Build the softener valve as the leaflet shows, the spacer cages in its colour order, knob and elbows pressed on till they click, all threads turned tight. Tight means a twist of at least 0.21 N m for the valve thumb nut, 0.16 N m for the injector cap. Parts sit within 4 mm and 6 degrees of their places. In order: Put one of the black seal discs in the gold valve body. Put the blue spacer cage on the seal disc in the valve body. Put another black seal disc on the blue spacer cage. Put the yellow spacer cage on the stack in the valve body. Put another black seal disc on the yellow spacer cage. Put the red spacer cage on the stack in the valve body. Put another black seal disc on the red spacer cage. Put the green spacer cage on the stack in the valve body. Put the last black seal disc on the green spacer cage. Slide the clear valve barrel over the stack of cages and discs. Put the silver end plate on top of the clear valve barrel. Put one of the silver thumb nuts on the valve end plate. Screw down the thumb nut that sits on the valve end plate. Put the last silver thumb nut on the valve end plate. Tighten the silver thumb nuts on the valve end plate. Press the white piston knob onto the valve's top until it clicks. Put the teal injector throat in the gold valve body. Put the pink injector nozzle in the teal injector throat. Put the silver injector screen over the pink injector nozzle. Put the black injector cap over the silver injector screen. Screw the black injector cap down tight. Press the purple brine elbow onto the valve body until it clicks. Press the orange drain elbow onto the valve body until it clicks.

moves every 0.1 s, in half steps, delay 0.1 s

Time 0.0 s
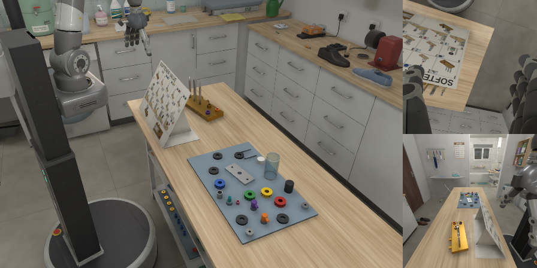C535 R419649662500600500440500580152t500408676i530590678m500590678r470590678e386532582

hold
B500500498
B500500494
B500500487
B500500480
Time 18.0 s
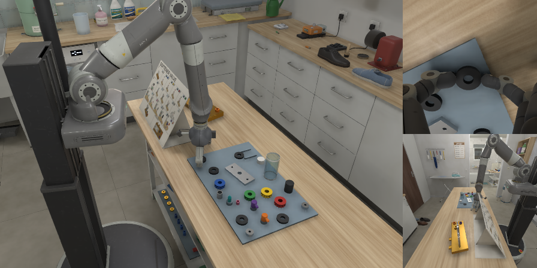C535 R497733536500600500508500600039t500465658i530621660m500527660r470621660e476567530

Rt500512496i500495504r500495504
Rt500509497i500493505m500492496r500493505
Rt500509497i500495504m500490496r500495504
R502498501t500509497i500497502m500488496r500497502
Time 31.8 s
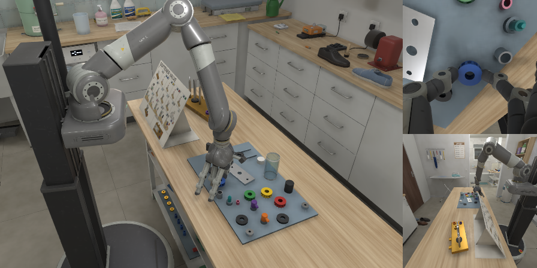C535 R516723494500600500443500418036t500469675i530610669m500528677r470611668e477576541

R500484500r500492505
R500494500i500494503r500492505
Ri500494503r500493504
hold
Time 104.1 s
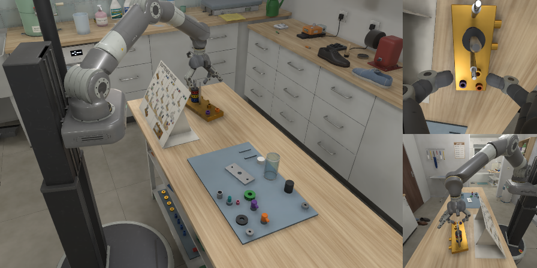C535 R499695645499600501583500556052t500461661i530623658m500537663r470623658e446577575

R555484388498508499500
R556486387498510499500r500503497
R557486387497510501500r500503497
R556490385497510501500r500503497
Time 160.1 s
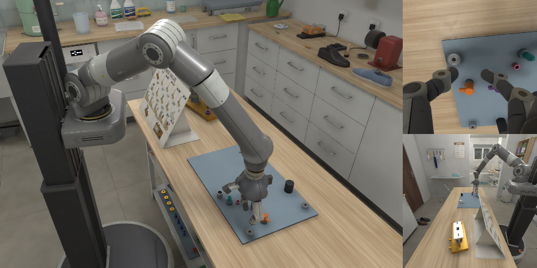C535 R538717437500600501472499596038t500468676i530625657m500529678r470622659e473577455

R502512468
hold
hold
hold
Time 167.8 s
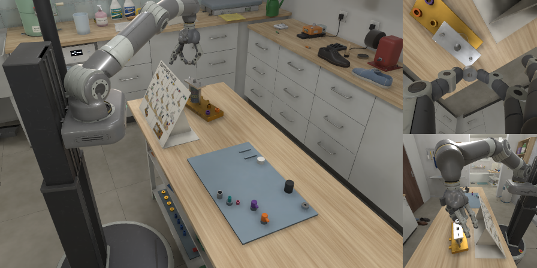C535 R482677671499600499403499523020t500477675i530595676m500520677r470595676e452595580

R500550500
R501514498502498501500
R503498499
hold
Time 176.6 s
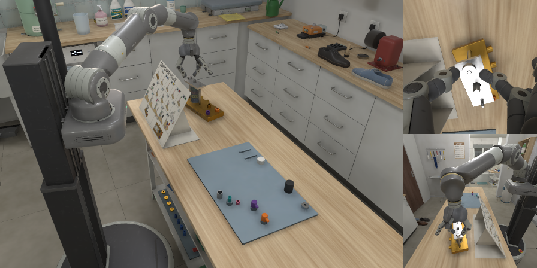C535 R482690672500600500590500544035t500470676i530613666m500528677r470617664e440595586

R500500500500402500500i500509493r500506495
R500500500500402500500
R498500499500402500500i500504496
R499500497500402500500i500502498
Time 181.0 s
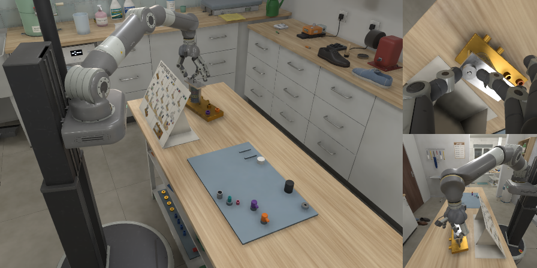C535 R482690672500600500598500480026t500473675i530597675m500523678r470598675e437596588

R502498501500402500500t500496500i500516491m500506500r500517490
R500500500500396500500i500516490r500519488
R501500498500398500500i500516489r500516488
R500500500500400500500i500513490r500511492
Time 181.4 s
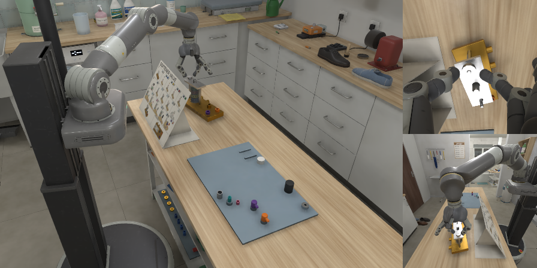C535 R482690672500600500589500546035t500470676i530612667m500528678r470615665e440595586

R500498500500402500500r500507494
R498500499500402500500i500505496r500504497
R498500499500402500500
R500498500500402500500r500504496
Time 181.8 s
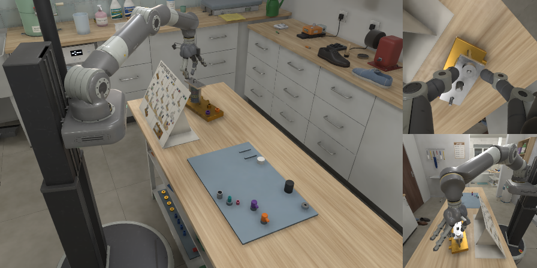C535 R482690672500600500532500595036t500469676i530624658m500529678r470622660e443595585

R500498500500402500500r500502498
R499500497500402500500r500502498
R499500497500402500500
R500500500501400498500
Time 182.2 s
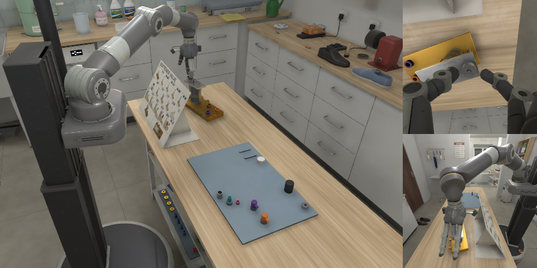C535 R482690672500600500457500590036t500469676i530624657m500529678r470623659e446596583

R500500500501402498500
R501500498498402499500
R499502497498412499500
R498510499500448500500
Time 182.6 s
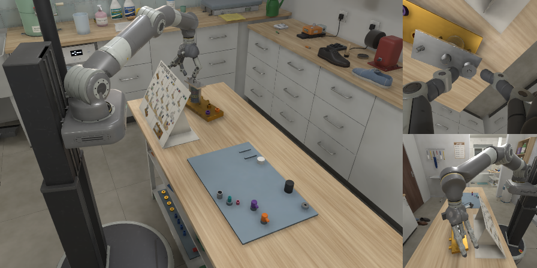C535 R482690672500600500407500536036t500469676i530624657m500529678r470623659e448596582

R500516500t500504500m500496500r500502498
R500514500500502500500
R500504500500506500500t500504500m500496500
Rt500504500m500496500
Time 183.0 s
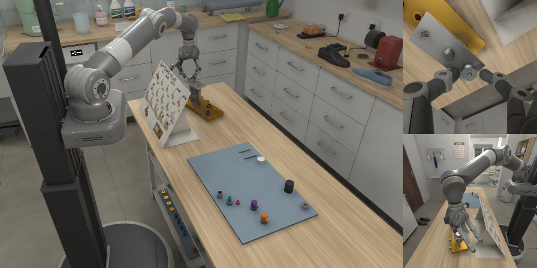C535 R482693672500600500403500524030t500472675i530624657m500525678r470622659e448597583

Rt500504500m500496500
Rt500501500m500499500
Rt500503499i500498501m500495498r500501499
R500500500500510500500t500506498i500495505m500490497r500497502
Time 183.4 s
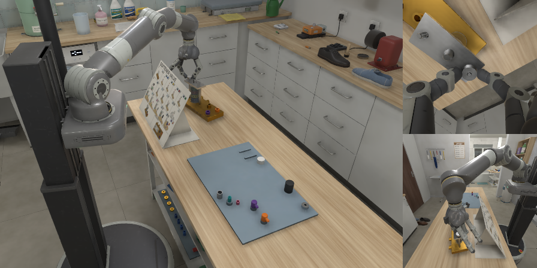C535 R482693672500600500403500525024t500474676i530624657m500522678r470622660e448597583

R500500500500546500500t500508497i500493506m500487495r500493506
R500500500500582500500i500492506m500489496r500492506
R500500500500596500500t500509497i500492506m500488496r500494504
R500498500500598500500i500492506r500495503
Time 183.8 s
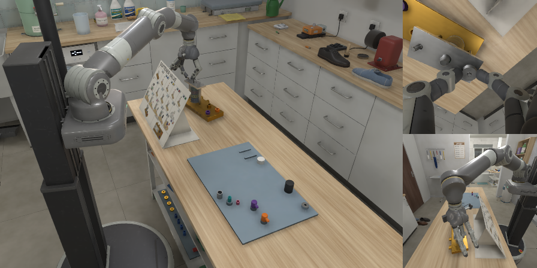C535 R482693672500600500429500570021t500476675i530615665m500520677r470612667e447597584

R500498500500598500500i500492505r500493504
R500500500500598500500i500492505r500492505
R500498500502600501500i500492505r500492505
R500498500502602501500i500492505r500493504
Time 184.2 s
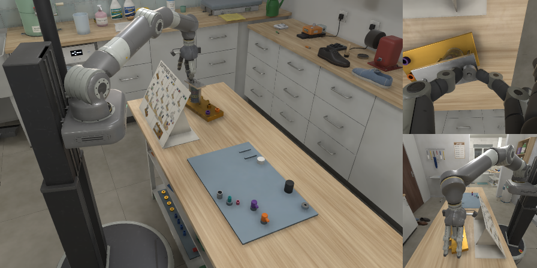C535 R482693672500600500487500599021t500476675i530606670m500520677r470605672e444597585

R501500498500602500500
R500500500500604500500
R500500500500604500500
R501500498500602500500r500498501
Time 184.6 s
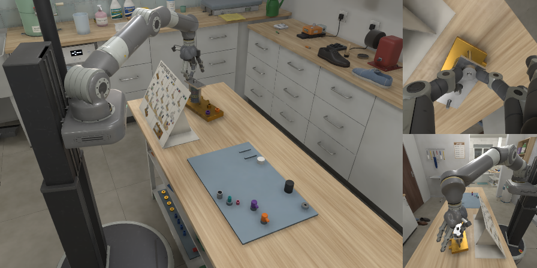C535 R482693672500600500562500578021t500476675i530600675m500520677r470600675e441597586

R501500498500602500500
R501500498500602500500
R500500500502604501500
R500500500502600501500
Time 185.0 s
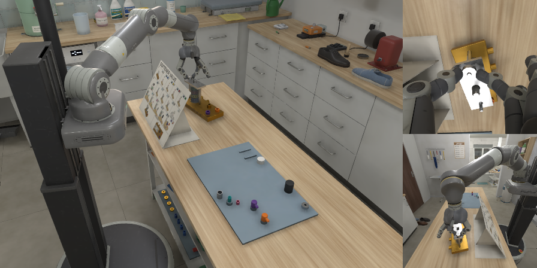C535 R482693672500600500599500510021t500476675i530600675m500520677r470598675e438597587

R500498500500566500500
R500498500500526500500t500507498m500490497r500499500
Rt500503499m500496499
R500496500t500499500m500501500r500501500
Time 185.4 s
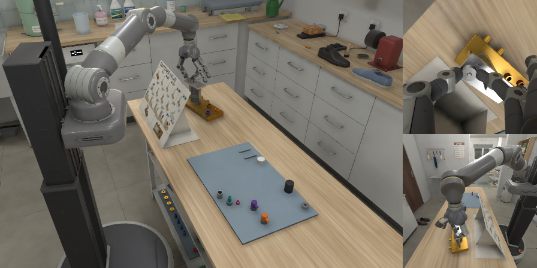C535 R482693672500600500595500470021t500476675i530599675m500520677r470597676e437597588

R500490500t500498500m500502500r500501500
R500482500500496500500t500497500m500503500
R501486498500464500500t500496500m500503500
R501494498500422500500t500496500i500510494m500505500r500511494
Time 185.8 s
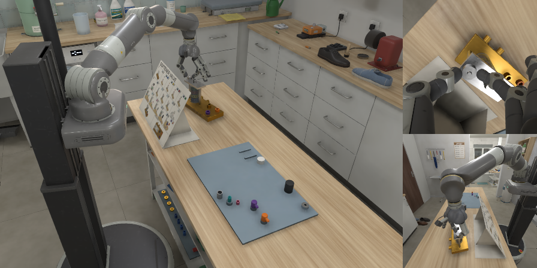C535 R482690672500600501597500475026t500474675i530599675m500523677r470598675e437595587

R500498500500400500500t500497500i500515491m500505500r500515491
R499498502500396500500t500497500i500515490r500514491
R500500500500398500500i500512491r500510493
R500500500500400500500t500499501m500501501r500510492
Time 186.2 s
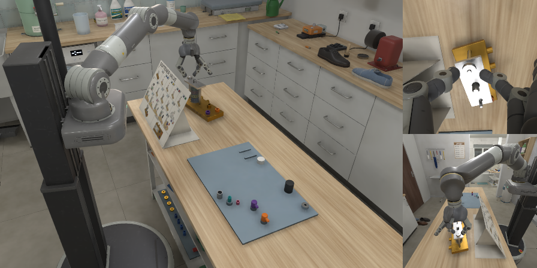C535 R482690672500600500588500548035t500470675i530614666m500528677r470612667e441595586

R500500500500402500500i500507495r500510492
R498500499500402500500r500505495
R498500499501402498500r500505496
R500498500501402498500i500507494r500504496
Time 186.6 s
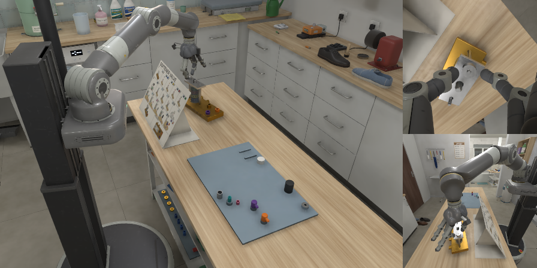C535 R482690672500600500530500595036t500469676i530619662m500529678r470621660e443595585

R498498499500402500500
R499500497498402499500
R501500498500402500500
R498500499500402500500
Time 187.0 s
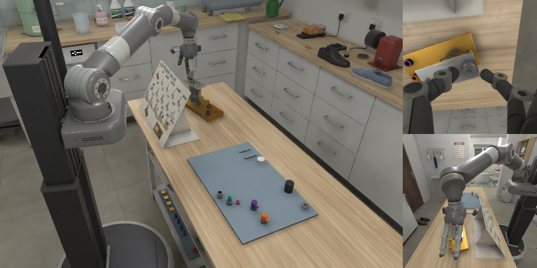C535 R482690672500600500455500590036t500469676i530624657m500529678r470624657e446595583

R500500500500402500500
R500500500500402500500
R501502498500414500500
R499512497500452500500
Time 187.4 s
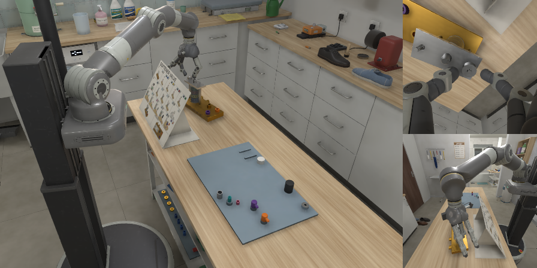C535 R482690672500600500406500535036t500469676i530625657m500529678r470625657e448596582

R498518499t500506500m500494500
R500512500501504498500
R502502501501506498500t500506500m500494500
Rt500502499m500497499
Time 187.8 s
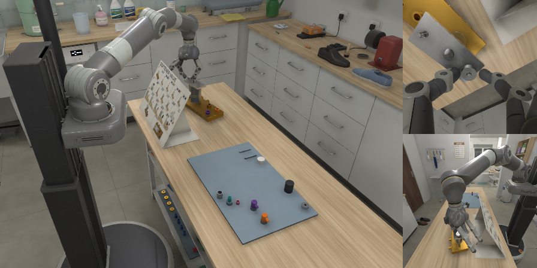C535 R482693672500600501403500524027t500473676i530625657m500524678r470625657e449597582

Rt500505498i500498501m500492497r500497503
Rt500508497i500494505m500488496r500493506
Rt500510497i500492506m500486495r500493506
R500498500500512500500i500492506r500492506
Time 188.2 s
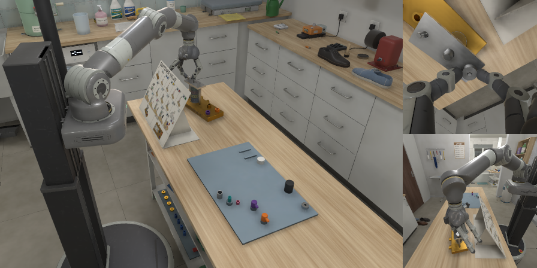C535 R482693672500600500403500525021t500476675i530621660m500520677r470621660e449597582

R500500500500550500500i500492506r500492506
R500500500500584500500i500492505r500492506
R500498500499598502500i500492505r500492505
R500498500499600502500i500492505r500492505
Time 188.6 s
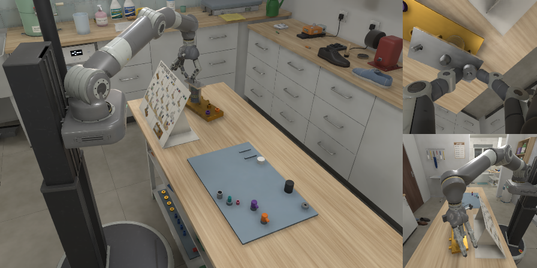C535 R482693672500600500430500571021t500476675i530610668m500520677r470610668e447597584

R500500500500598500500i500492505r500492505
R500498500500598500500i500492505r500492505
R500498500500600500500i500492504r500492505
R500500500500602500500i500492504r500494503
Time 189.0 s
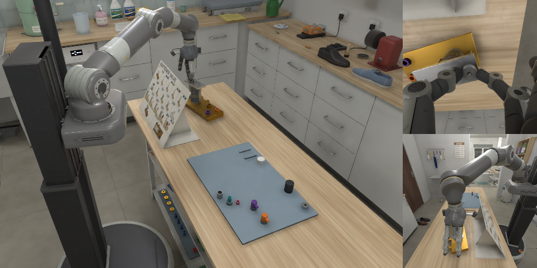C535 R482693672500600500489500599021t500476675i530602673m500520677r470602673e444597585

R500500500502602501500
R500500500502602501500
R500498500500602500500i500498501m500488496r500498500
R500500500500604500500
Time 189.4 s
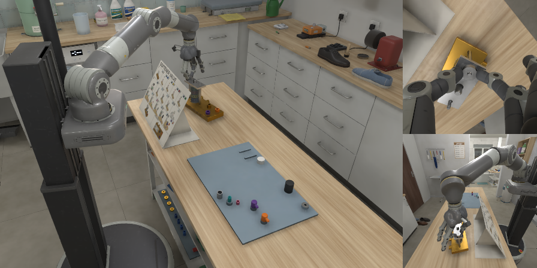C535 R482693672500600500563500577021t500476675i530595676m500520677r470597676e442597586

R500500500500604500500
R500498500500602500500
R500500500500602500500
R500500500500598500500
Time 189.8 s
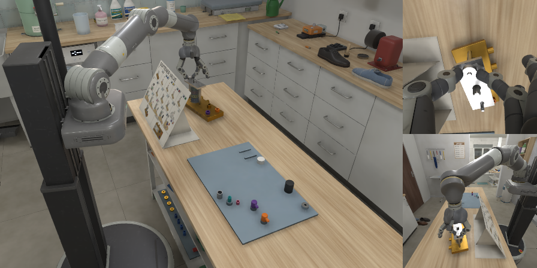C535 R482693672500600500600500508021t500476675i530595676m500520677r470595676e438597587

R500500500500562500500
R500500500500522500500t500506498m500491497r500499501
R500498500t500502499m500496499r500499500
R500496500t500499500m500501500r500500499
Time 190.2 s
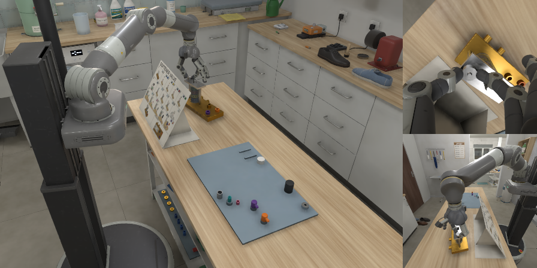C535 R482693672500600500595500470021t500476675i530595676m500521677r470595676e437597588

R500488500t500498500m500502500r500501500
R500482500500494500500t500497500m500503500r500501500
R501486498500460500500t500495500m500504500
R501496498500420500500t500495500i500514493m500505500r500513493
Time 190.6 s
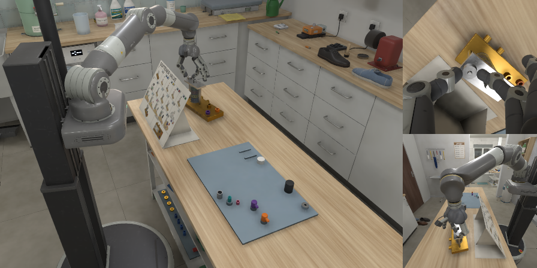C535 R482690672500600500597500476026t500474675i530595676m500523678r470596676e438596587

R500500500500400500500t500496500i500517491m500505500r500517491
R500498500500396500500i500520487r500517490
R500498500500398500500i500515490r500515489
R500500500500400500500i500513490r500513490
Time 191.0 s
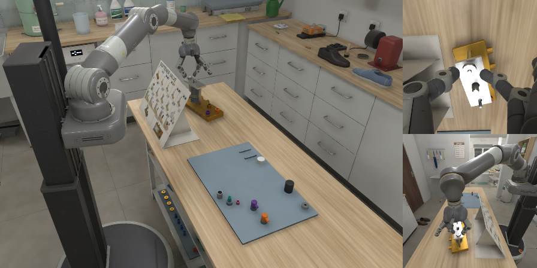C535 R482690672500600500587500550035t500470676i530613666m500529678r470612667e441596586

R500500500500402500500t500499500i500509493
R500500500500402500500
R498500499500402500500i500504496r500502498
R499500497500402500500i500502498
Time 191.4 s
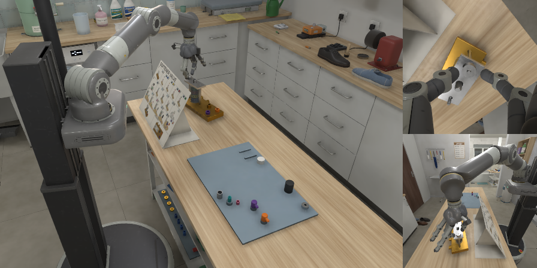C535 R482690672500600500528500596036t500469676i530623658m500529678r470624658e444596585

R498500499500402500500
R500498500501402498500i500503497
R500498500501402498500
R498498499500402500500
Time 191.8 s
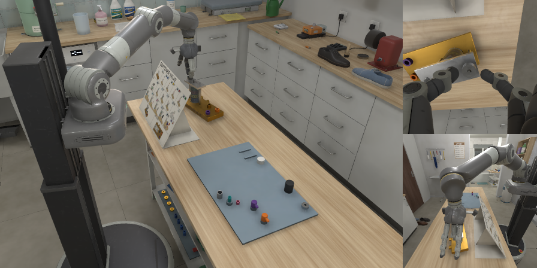C535 R482690672500600500454500589037t500469676i530622659m500529678r470624657e446595583

R501500498500402500500
R501500498500402500500
R501504498500416500500
R500514500500456500500
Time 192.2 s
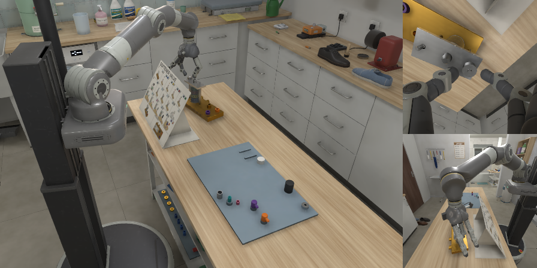C535 R482690672500600501406500533037t500469676i530622659m500529678r470624657e449596582

R500518500t500504500i500502498m500496500
R500510500500504500500
Rt500504500m500496500
Rt500504500i500503497m500496500
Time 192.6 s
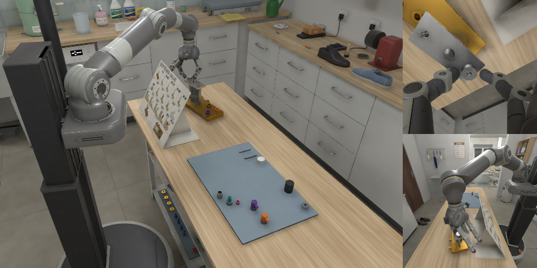C535 R482693672500600500403500524031t500472676i530621660m500526678r470624657e449597582

R500500500500502500500t500504500m500496500
Rt500501500m500499500
Rt500502500i500503497m500496499r500499501
Rt500505498i500499500m500491497r500495505
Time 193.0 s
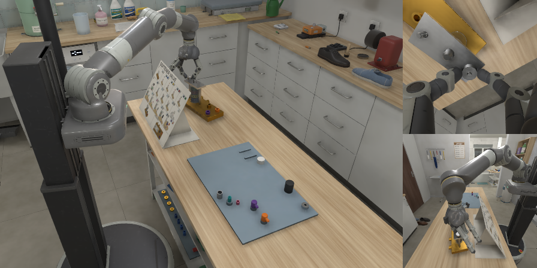C535 R482693672500600500403500525024t500475676i530620661m500522678r470624657e449597582

R498500499500516500500t500509497i500496503m500486495r500493506
R500500500500554500500i500494505r500493506
R500498500500586500500t500509497i500495504r500492506
R500498500500598500500i500496503r500492506
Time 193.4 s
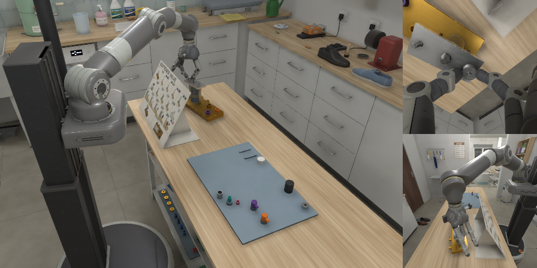C535 R482693672500600500419500558021t500476675i530612667m500520677r470617664e448597583

R500498500500598500500r500492506
R500498500500598500500i500497502r500492505
R500498500500598500500r500492505
R500498500500598500500
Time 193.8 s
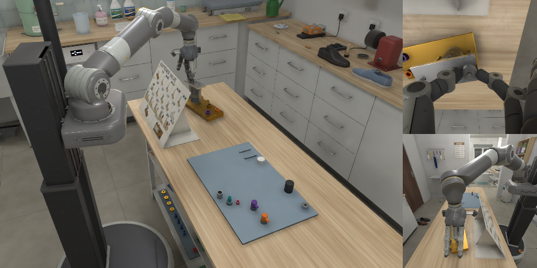C535 R482693672501600500482500598021t500476675i530608670m500520677r470607671e445597585

R500500500502598501500i500499500r500493504
R500500500502600501500
R500498500500602500500i500497501
R500500500499602502500i500494503r500497501
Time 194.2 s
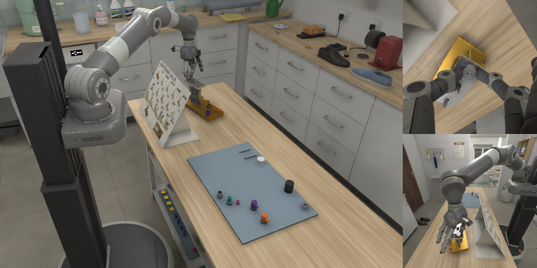C535 R482693672500600500556500583020t500476675i530607671m500520677r470600674e442597586

R500500500500602500500i500493504r500497501
R500498500500602500500i500493504r500497501
R500498500502604501500i500494503r500496501
R500500500502604501500
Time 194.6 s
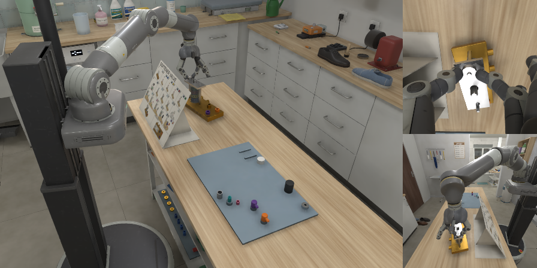C535 R483693672500600500598500518020t500476675i530599675m500520677r470596676e439597587

R500498500500598500500
R500500500500562500500i500498501
R500500500500522500500t500507498m500491497
R500496500t500502499i500499500m500496499
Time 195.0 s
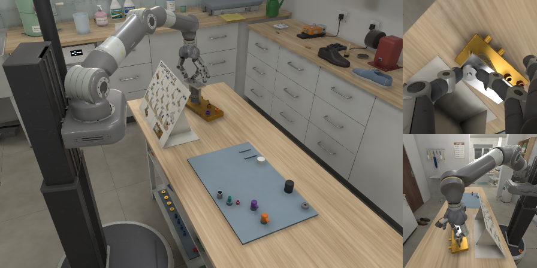C535 R482693672500600500595500470021t500476675i530596676m500520677r470594676e438597588

R500496500t500499500i500501499m500501500
R500488500t500498500m500502500
R500482500501494498500t500496500m500503500
R501486498501458498500t500495500i500501500m500504500
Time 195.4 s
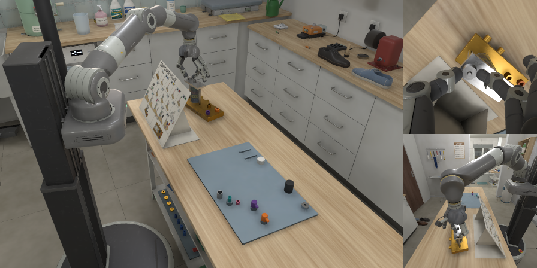C535 R482690672500600501597500476026t500474675i530597675m500523677r470594676e437596588

R501496498500418500500i500513493m500505500r500513493
R503500499500400500500t500497501i500520488m500505501r500517491
R503500499500398500500t500498501i500519488r500521488
R500498500500398500500i500515489r500515491
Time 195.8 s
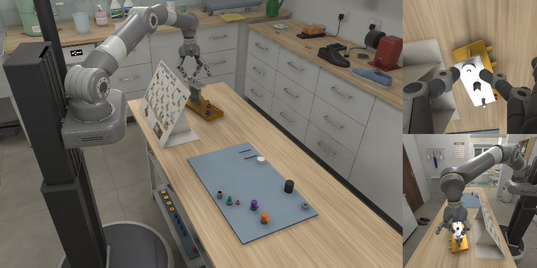C535 R483690672500600501591500540034t500470676i530614666m500528678r470610668e440595586

R498500499498400499500t500499500i500510492m500501500r500511492
R497500501498400499500r500509493
R497498501500402500500i500504497
R500498500500402500500
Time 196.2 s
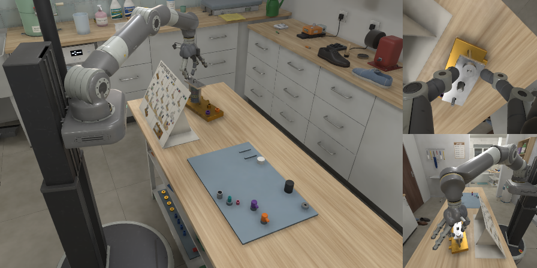C535 R482690672500600500537500593036t500469676i530624658m500529678r470624658e443596585

R501500498500402500500r500501499
R498500499500402500500
R498500499500402500500
R498498499500400500500r500502498
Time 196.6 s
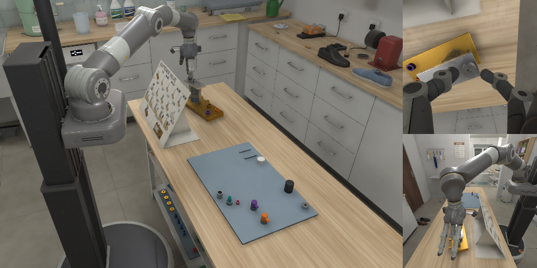C535 R482690672500600500463500593036t500469676i530625657m500529678r470623659e446596584

R500500500500402500500
R501500498500402500500
R499500497500402500500
R499504497501418498500
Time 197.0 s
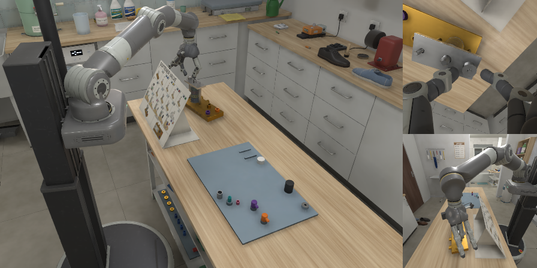C535 R482690672500600500409500541036t500469676i530625657m500529678r470623659e448596582

R500514500501458498500
R500516500t500505500m500495500r500502498
R500510500500502500500
R500502500500506500500m500495500
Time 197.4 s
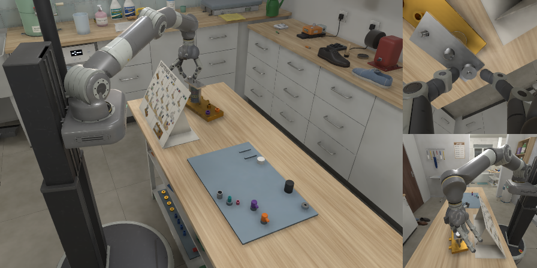C535 R482693672500600500403500524029t500473676i530625657m500525678r470622659e449597582

Rt500504500m500495500r500502498
Rt500502500m500497499
Rt500505499i500498502m500492498r500500499
Rt500508498i500493506m500488496r500496503
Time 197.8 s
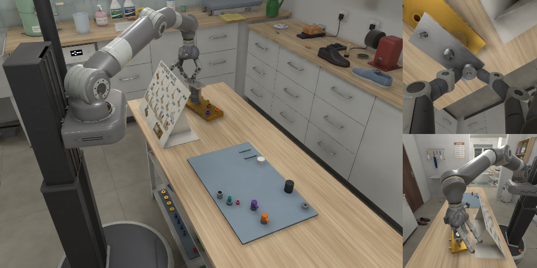C535 R482693672500600500403500525023t500475676i530624657m500521678r470621660e449597582

R501500498500516500500t500509497i500491508m500487495r500493506
R500500500500554500500t500510497i500491507m500487495r500493505
R500500500499586502500t500508497i500492506m500488496r500495504
R500500500499598502500i500493505r500496503
